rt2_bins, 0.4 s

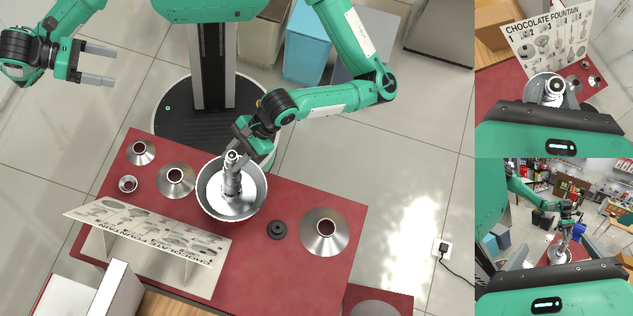R 396 -242 561, 8 95 -32, 91 6 41, 110. L 553 32 337, 33 -57 -75, -87 -50 0, 35. Camera 1126 -10 1683, -40 4 -92, 6 100 2

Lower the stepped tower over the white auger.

0 128 128 128 128 128 128 0 128 128 112 128 128 128 202
